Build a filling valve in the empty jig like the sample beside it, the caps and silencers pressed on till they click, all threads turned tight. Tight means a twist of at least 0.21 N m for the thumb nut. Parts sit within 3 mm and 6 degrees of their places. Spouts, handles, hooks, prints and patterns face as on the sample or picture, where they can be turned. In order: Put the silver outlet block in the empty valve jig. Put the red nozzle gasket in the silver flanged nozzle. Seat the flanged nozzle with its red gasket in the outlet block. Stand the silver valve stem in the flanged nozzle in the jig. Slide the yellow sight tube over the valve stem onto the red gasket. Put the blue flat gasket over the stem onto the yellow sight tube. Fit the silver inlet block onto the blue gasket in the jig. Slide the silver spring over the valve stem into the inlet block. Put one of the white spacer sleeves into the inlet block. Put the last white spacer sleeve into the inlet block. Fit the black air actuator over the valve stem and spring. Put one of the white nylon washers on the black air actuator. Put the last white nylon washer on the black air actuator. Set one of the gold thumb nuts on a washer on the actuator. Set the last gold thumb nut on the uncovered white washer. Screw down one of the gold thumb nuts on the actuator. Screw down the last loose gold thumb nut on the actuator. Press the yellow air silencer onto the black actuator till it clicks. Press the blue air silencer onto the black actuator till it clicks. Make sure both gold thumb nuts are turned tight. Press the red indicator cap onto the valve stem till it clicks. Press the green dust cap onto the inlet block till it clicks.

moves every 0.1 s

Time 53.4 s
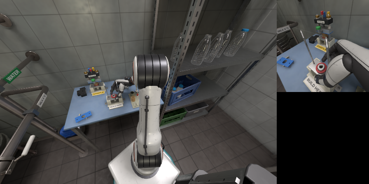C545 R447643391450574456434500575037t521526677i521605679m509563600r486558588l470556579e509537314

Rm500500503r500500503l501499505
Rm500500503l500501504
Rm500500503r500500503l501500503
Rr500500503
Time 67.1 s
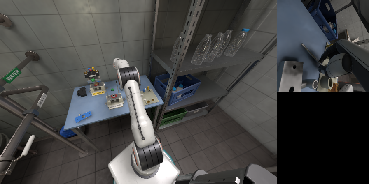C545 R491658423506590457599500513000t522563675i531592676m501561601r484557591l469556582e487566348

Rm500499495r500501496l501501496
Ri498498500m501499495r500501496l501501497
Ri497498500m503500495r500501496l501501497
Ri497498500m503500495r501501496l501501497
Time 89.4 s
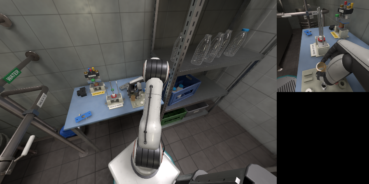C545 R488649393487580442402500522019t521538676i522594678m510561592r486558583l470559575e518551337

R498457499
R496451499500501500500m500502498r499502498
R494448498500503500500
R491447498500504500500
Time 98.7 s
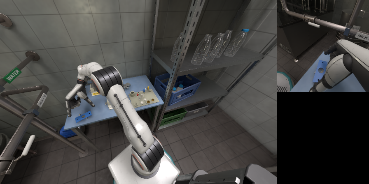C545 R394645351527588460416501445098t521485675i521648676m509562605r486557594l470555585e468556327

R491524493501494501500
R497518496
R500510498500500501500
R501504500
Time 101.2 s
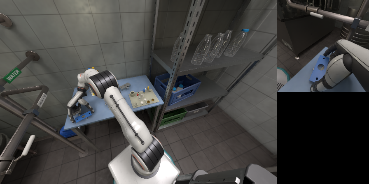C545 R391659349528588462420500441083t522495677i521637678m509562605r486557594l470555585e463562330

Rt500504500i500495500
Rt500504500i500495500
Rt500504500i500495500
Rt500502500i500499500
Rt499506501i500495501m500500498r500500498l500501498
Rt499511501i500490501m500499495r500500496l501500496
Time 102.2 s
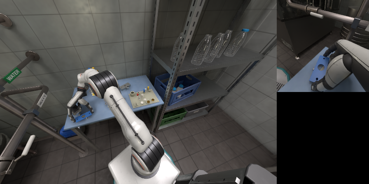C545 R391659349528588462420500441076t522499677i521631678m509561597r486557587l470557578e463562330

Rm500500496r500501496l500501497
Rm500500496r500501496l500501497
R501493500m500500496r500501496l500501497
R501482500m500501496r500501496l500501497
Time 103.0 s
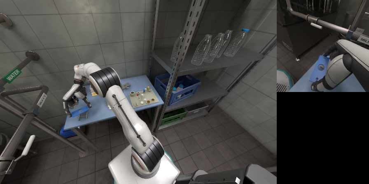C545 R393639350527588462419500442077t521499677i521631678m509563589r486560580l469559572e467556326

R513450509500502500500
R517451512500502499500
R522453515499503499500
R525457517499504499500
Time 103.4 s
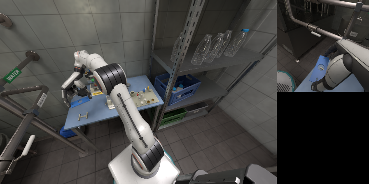C545 R400618356525589461416500445077t521499677i521631678m509563589r486560580l469559572e474551324

R530460521499505499500
R533464523499505499500
R536470526499505499500
R538475527499505499500
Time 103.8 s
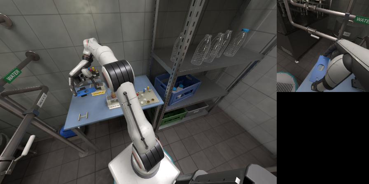C545 R414604367522588459412500453077t521499677i521631678m509563589r486560580l469559572e482548325

R541479529500506499500
R543483529500507499500
R543489530499506499500
R544494531499506499500
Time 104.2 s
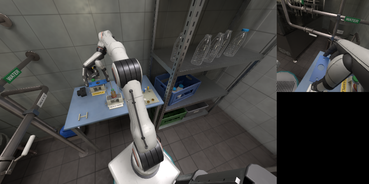C545 R432597380517588456408499462077t521499677i521631678m509563589r486560580l469559572e489547329

R541499529500506499500
R535503524500505499500
R526508518500503499500
R517513511500502499500
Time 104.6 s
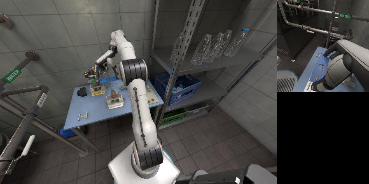C545 R445599389514588455405499469077t521499677i521631678m509563589r486560580l469559572e495549333

R508511505
R503505501
hold
hold
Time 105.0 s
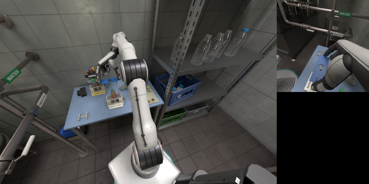C545 R446601390514588455405499469077t521499677i521631678m509563589r486560580l469559572e496550334

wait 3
R500500498
Rt501512501r500501499
R500499499
hold
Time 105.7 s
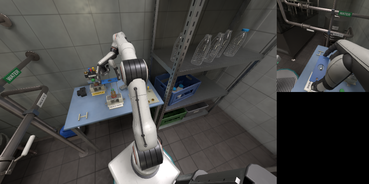C545 R446601390514588455405500469077t522499677i521631678m509563589r486561579l469559572e495549334

hold
hold
R501501499501500499500
R500503499
R500504499
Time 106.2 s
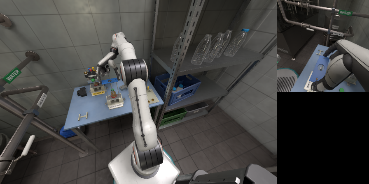C545 R446602390515588456405501469077t522499677i521631678m509563589r486561579l469559572e495549334

R501505499
R501504499
R500504499
R500504499501500500500
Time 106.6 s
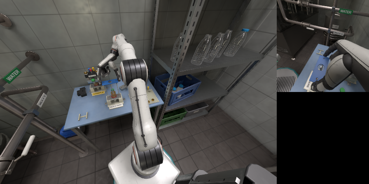C545 R446605390515588456405501469077t522499677i521631678m509563589r486561579l469559572e495549334

R501503499
R501502499
hold
hold
R500500499
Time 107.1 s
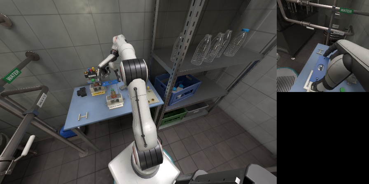C545 R446606390515589456405501469077t522499677i521631678m509563589r486561579l469559572e495549333

R500508499
R501517499
R501525500
R501529500
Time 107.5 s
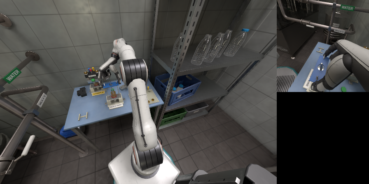C545 R446613390515589456405501469077t522499677i521631678m509563589r486561579l469559572e495550334

R500531499
R500530499
R501527499
R501522499
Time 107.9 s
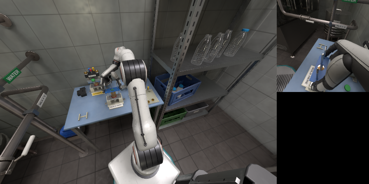C545 R446626390516588456405501469077t522499677i521631678m509563589r486561579l469559572e495551336

R501516499
R500510499
R501505499
hold
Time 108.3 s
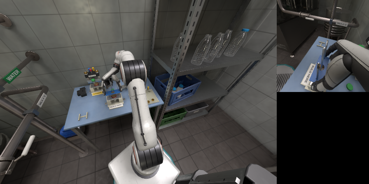C545 R446632390515588456405501469077t522499677i522631678m509563589r486561579l469559572e495552336

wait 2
Rt500506501i500494501
Rt499500500i499500500
Rt500499500i500501500
Rt500498500i500501500
Rt500498500i500502500
R500499499t500498500i500502500
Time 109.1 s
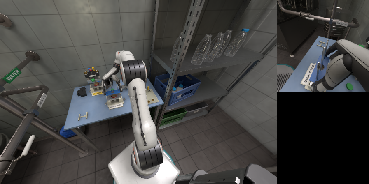C545 R446632390515589456405501469081t522497677i521634678m509563589r486561579l469559572e495552336

Rt500497500i500505500m500499506r500498505l501498505
Rm500498510l500498504
Rm500498510r500498510l501497508
Ri500501500m500500508r500498507l501499504
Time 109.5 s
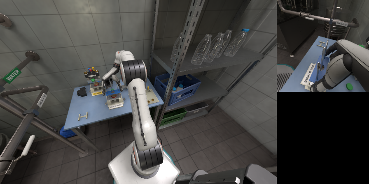C545 R446632390515589456405501469086t522494677i521639678m509561599r486559586l469557577e495552336

Rt499500500m500501506r500500505
Rr500500503l500500502
Rr500500503
Rm500500501l500500502
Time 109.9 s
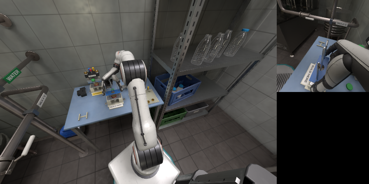C545 R446632390515589456405501469086t521494677i521640678m509562605r486558592l469556582e495552336

Rr500499502l501500503
R500493499t500494500i500505500
R500482499t500491499i500508499
R501469500
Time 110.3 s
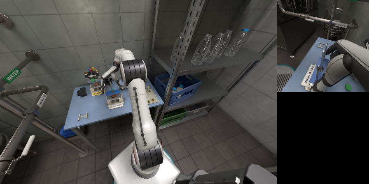C545 R446627390515589456405501469097t521486676i521647677m509562605r486557594l470556584e495551335

R502459501
R503453504501500500500
R504453508502499501500
R506461512503498502500
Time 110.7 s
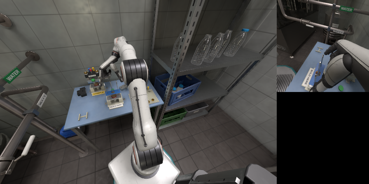C545 R447607393514590459405500468099t521485675i521647677m509562605r486557594l470556584e496550334

R508471517504497502500
R510484522506496502500
R512497526507496503500
R514510529508495504500
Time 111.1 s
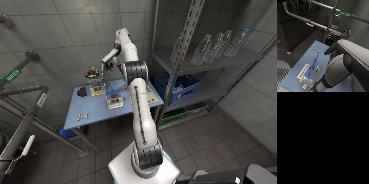C545 R452602404512594469407499463099t521485675i521647677m509562605r486557594l470556584e496554340

R515522532509494504500
R515531533509495504500
R515537532509495504500
R514540531510495504500
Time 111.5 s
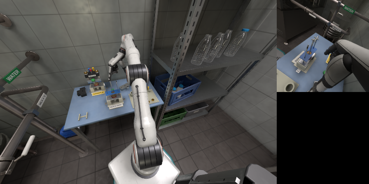C545 R458617419507598482410499455099t521485675i521647677m509562605r486557594l470556584e498562348

R513542529510495503500
R513543526509496503500
R512545525508496503500
R511544522508497503500
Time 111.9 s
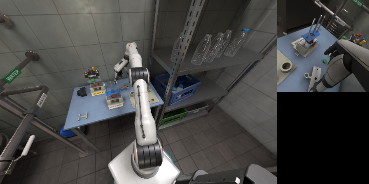C545 R463636432504600494413500450099t521485675i521647677m509562605r486557594l470556584e500569354

R508541518507497503500
R506534512505498502500
R503527507503499501500
R501516502
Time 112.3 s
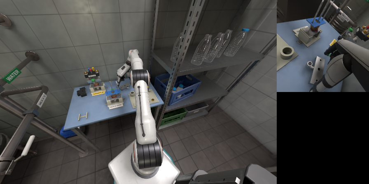C545 R465650437501600499415500448099t521485675i521647677m509562605r486557594l470556584e502575357

hold
hold
hold
hold
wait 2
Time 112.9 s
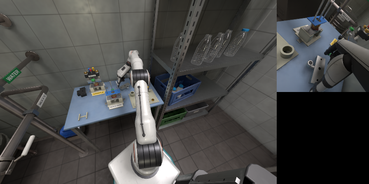C545 R465651437501600500415501448099t521485675i521647677m509562605r486557594l470556584e502574357

hold
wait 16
R500508499
R500516499
R500518499
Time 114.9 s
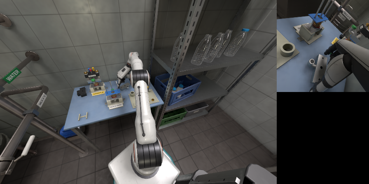C545 R465656437501600500415501448099t521485675i521647677m509562605r486557594l470556584e502575357

R499513499
R500506499
R500501499501499500500
hold
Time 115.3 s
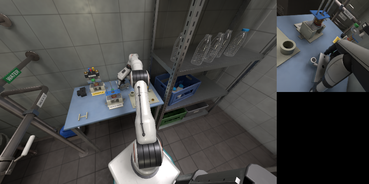C545 R464658437501600500415501447099t521485675i521647677m509562605r486557594l470556584e501576358

hold
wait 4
Rt500508501i500496501
Rt500509501i500495501
Rt500508501i500495501
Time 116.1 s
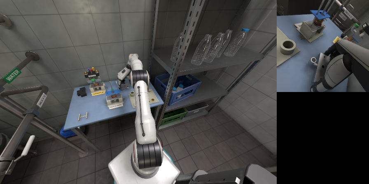C545 R464658437501600500415501447087t521493676i521639679m509562605r486557594l470556584e501576357

Rt500506500i500504499
Rt500506500
Rt500505500
Ri500498501
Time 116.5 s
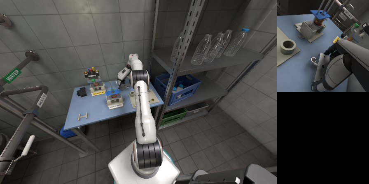C545 R465658437501600500415501447083t521498676i521643678m509562605r486557594l470556584e501576358

Rt500518502i500481504m500500497r500501497l500500498
Rt501534501i501466505m500499495r500500496l500500496
Rt502542499i502461503r500500496l501501496
Rt502542498m500500495r500500496l501501496
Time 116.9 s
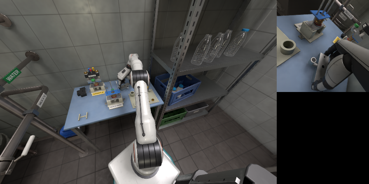C545 R464658437501600500415501447076t521501677i522635680m509561600r486557590l470557580e501576358

Rt502543498i501462502m500500495r500500496l501501497
Rm500500496r500501496l500501497
Rm500500496r500501496l500501497
Ri501464501m500500496r499501496l500501497
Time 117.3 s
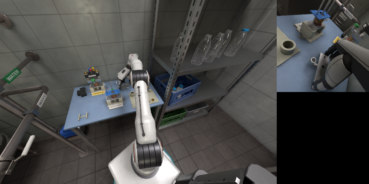C545 R464658437501600501415502447076t521500677i521634680m509562594r486558584l470558576e501576357

R500498499500501501500m500500496r499501496l500501497
R500495498m500501496r500501497l500501497
R501492496500502501500
R501489494500506501500m500502498r500502498
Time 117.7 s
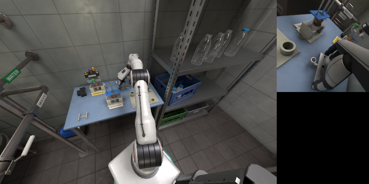C545 R465658436501600501414501450076t521501677i521633680m509563590r486559581l469559573e502574356

R500488491500509501500
R499491487500512500500
R499492484500514500500
R500492483500516501500
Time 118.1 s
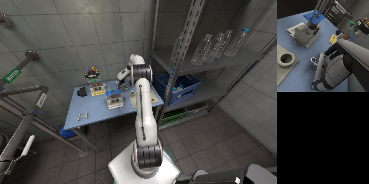C545 R465656431501600500405501467077t521501677i521634680m509564589r486560580l469559572e503563349

R501494483500516501500
R501496483500516500500
R500496483500516500500
R500497485501514500500
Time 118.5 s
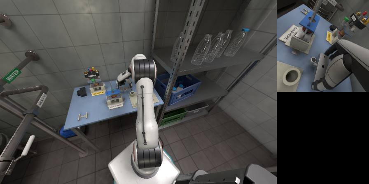C545 R465656424501600499400501492077t521501677i521634680m509564589r486560580l469559572e505552338

R500499487501512500500
R500500491500508501500
R500501495500504501500
R501501498
